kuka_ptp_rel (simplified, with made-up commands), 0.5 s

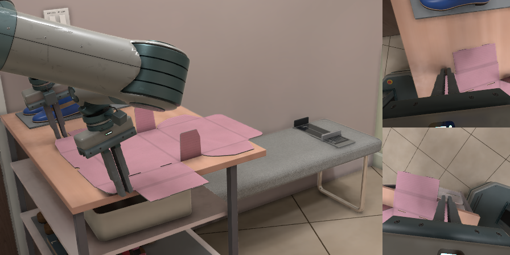R joints 73 24 -108 119 53 -83 3, 475 -77 769, 20 -7 -98, -97 -19 -18, 8. L joints 81 64 -124 131 44 -67 -4, 420 366 768, 18 11 -98, 98 5 18, 8. Torso joints 729. Base. Camera 178 -1142 1331, 38 85 -36, 90 -42 -5

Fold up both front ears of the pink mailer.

R: PTP_REL {A1 1.27, A2 -2.69, A3 6.26, A4 1.21, A5 6.20, A6 -3.34, A7 7.27}
R: GRIP(9.0)
L: PTP_REL {A1 3.12, A2 -1.33, A3 5.03, A4 3.82, A5 8.40, A6 -3.44, A7 6.62}
L: GRIP(9.0)
